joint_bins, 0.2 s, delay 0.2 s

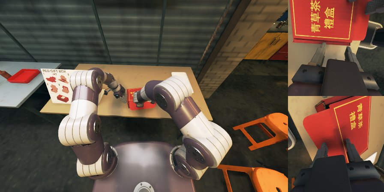R joints -37 10 42 94 -62 19 3, 454 29 102, 49 1 -87, 87 2 49, 54. L joints 6 25 35 76 27 50 -112, 492 154 92, -1 -35 -94, -100 -3 2, 57. Torso joints 654. Base. Head 0 51. Camera 17 1 723, 62 0 -78, 0 -100 0

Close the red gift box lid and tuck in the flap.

128 129 136 122 121 127 135 145 128 128 128 128 128 128 128 153 128 128 128 128 128 128
